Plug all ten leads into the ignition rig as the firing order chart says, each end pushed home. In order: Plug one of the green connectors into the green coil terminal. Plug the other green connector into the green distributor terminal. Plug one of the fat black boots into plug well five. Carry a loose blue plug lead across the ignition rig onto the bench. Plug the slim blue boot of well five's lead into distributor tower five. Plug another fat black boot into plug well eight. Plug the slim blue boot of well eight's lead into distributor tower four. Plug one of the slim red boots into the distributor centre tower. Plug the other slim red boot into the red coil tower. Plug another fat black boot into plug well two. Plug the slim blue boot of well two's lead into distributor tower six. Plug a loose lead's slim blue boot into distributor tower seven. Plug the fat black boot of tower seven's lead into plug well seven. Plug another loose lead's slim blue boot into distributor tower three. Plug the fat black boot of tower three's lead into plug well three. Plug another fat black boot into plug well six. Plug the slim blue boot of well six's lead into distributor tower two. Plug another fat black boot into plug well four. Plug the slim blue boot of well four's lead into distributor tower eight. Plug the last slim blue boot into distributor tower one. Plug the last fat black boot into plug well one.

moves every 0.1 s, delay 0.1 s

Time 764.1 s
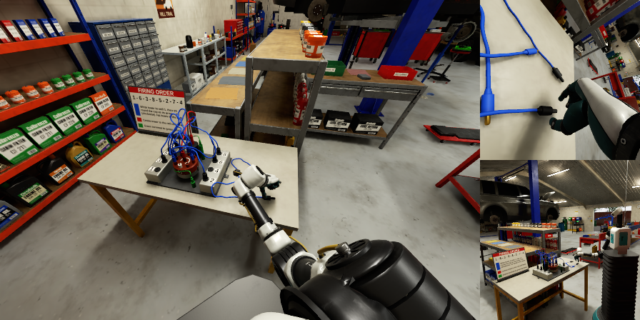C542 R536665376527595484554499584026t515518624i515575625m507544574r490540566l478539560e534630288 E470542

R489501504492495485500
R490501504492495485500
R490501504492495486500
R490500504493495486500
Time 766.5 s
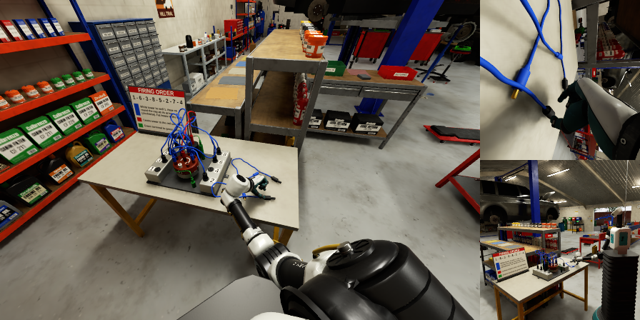C542 R533671377562578490517500599022t515521624i515573625m506544574r490541566l479539560e528632283 E470542

R508513498
R504507499
hold
hold
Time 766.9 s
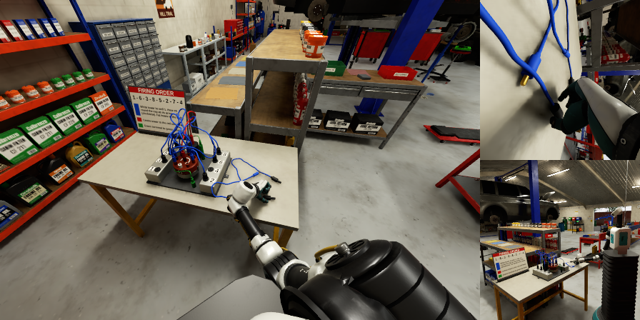C542 R536676376561579493512500599023t515520624i515574625m506544574r490541566l479539560e531632281 E470542

Rt500505500i500496500
hold
Rt500505500i500496500
Rt500504500i500496500
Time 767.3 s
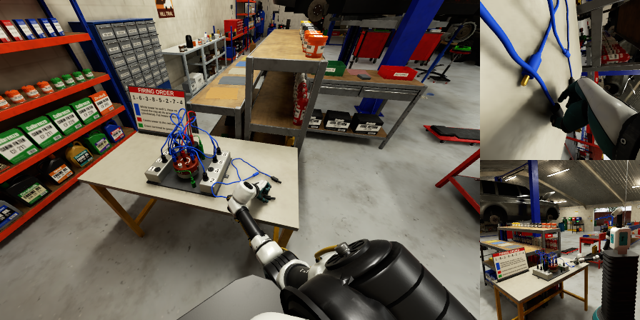C542 R535676376561579493513500599017t515525624i515570625m506544574r490541566l479539560e531632281 E470542

Rt500503500i500496500
Rt500503500i500496500
Rt500503500i500496500
Rt500504500i500496500
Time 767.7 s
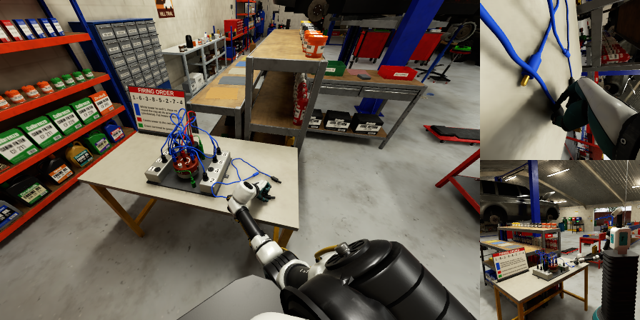C542 R535676376561579493513500599011t515528624i515566625m506544574r490541566l479539560e531632281 E470542

Rt500504500i500496500
Rt499500500i500499500
Rt501516495i502484495m500500499r500500499l500500499
Rt504532486i506468485m500500497r500500497l501500497
Rt506542477i508460476
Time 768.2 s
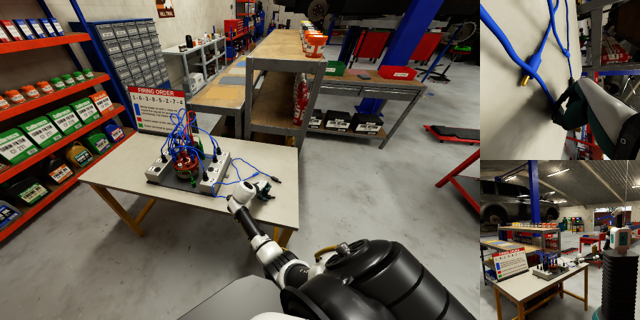C542 R535676376561579493513500599007t515531624i515563625m506544573r490541565l478539559e531632281 E470542

Rt506541478m500500497r500500497
Ri509460476m500500497r500500497l501500498
R499499499m500500497l501500498
Ri508459476m500500497r500500497l500500498
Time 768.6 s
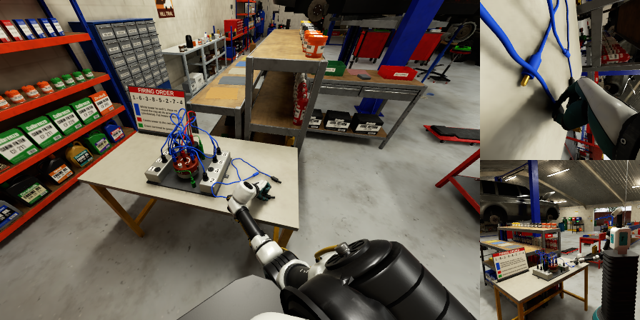C542 R535676376561579493513500599005t515533623i515563625m507544569r490540562l479539556e531632281 E470542

Rm500500497l500500498
Rt505539479m500500497r500501497l500500498
hold
Rm500500497r500501498l500501498
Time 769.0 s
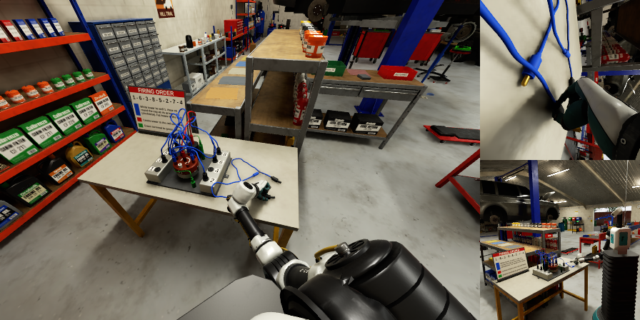C542 R535676376561579493513500599005t515533623i516564625m507544566r490541559l479539553e531632281 E470542

hold
R500499499
Rm500501499r500501499l500501499
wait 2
R500487499r499501499l500501499
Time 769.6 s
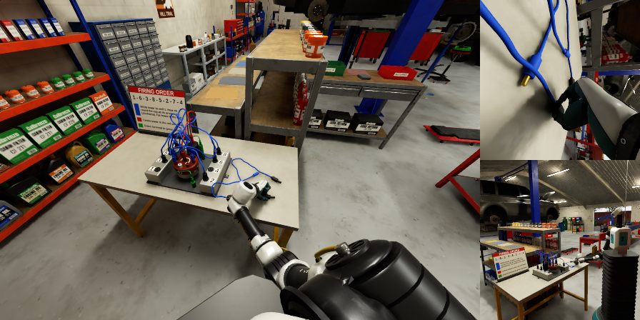C542 R535676376561579493513500599006t515533623i516564625m507545563r490542557l478541551e531632281 E470542

R498474499
R490462497500499501500
R480461494500499504500
R478468493501497510500
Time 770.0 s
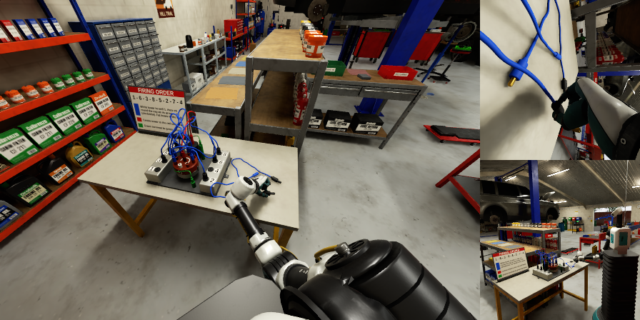C542 R532664375559581493512500599006t515533623i516564625m507545563r489543556l478542551e529632281 E470542

R479478493501495516500
R482486492501494518500
R482488493501495519500
R480489492500495519500
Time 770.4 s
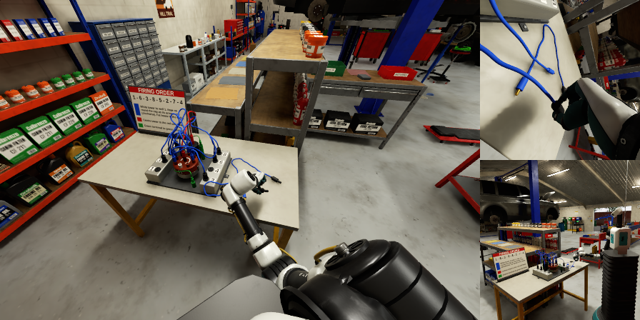C542 R523658373539592499504500600006t515533623i516564625m507545563r489543556l478542551e530633278 E470542

R477489493500495519500
R475489492499494519500
R476487493499494519500
R478484494499495520500
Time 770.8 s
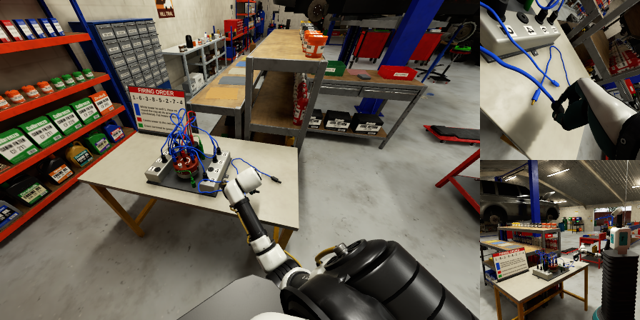C542 R513654371513599500496500600006t515533623i516564625m507545563r489543556l478542551e533634276 E470542

R480482496499495520500
R482479498498494520500
R484475501498495519500
R487470503498499519500
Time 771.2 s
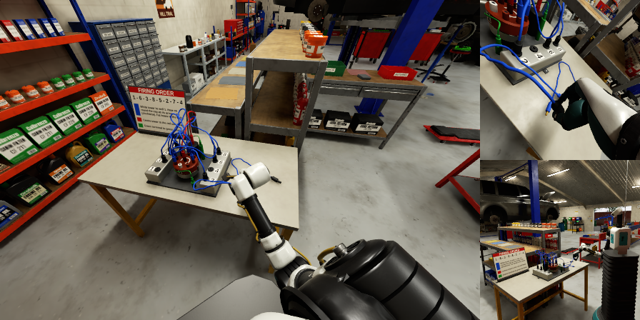C542 R504646370486599499489500599006t515533623i516564625m507545563r489543556l478542551e541633279 E470542

R489467504498503518500
R492465505498509516500
R494464506499513514500
R496461508500516513500
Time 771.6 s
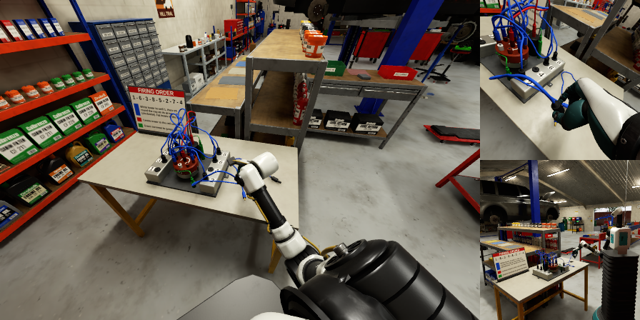C542 R500633373463593500500500600006t515533623i516564625m507545563r489543556l478542551e546630285 E470542

R498460509501516512500
R500457511502516512500
R502455511502516511500
R504453512502516511500
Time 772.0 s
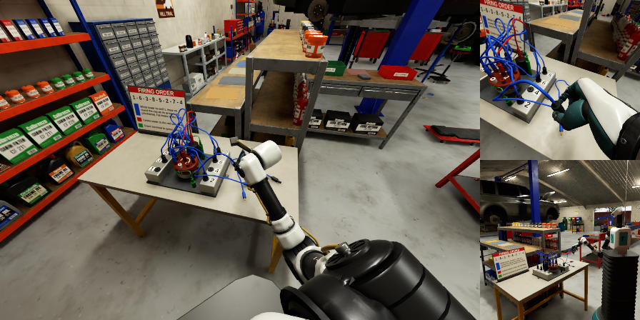C542 R500616377450586512523500597006t515533623i516564625m507545563r489543556l478542551e545628292 E470542

R504452513503516511500
R505456513504516511500
R503461512505516511500
R502466510506516511500
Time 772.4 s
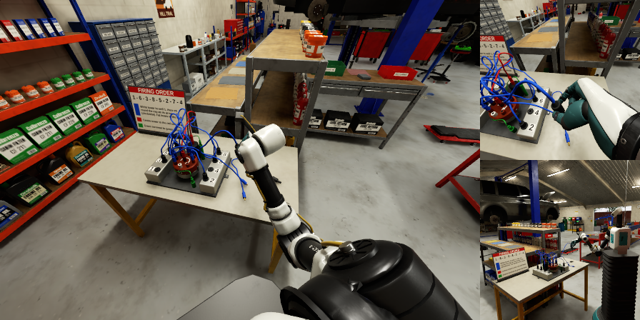C542 R502598384441576529544500590006t515533623i516564625m507545563r489543556l478542551e541624300 E470542

R501470510506516511500
R501474512507515510500
R500479514507512510500
R497492516504500506500
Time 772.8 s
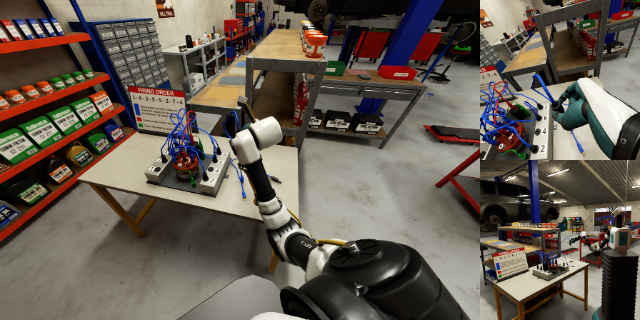C542 R502588390439564547561500579006t515533623i516564625m507545563r489543556l478542551e533622302 E470542

R496507517501488502500
R494526515500482499500
R492540511500481499500
R487549509500481499500t506538480i509458475
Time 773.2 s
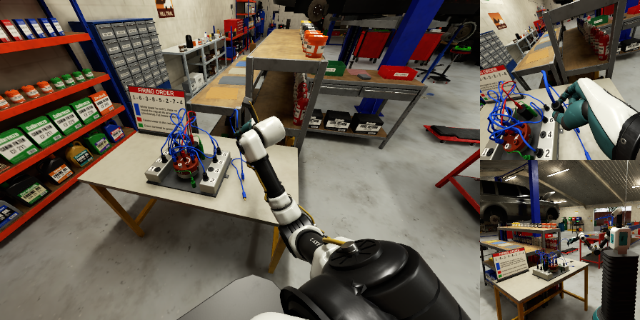C542 R500597396430563534544500590006t515533623i516564625m507545563r489543556l478542551e547621302 E470542

R483550509500481499500
R478550510500484499500
R475546511500490500500
R468543512500501501500
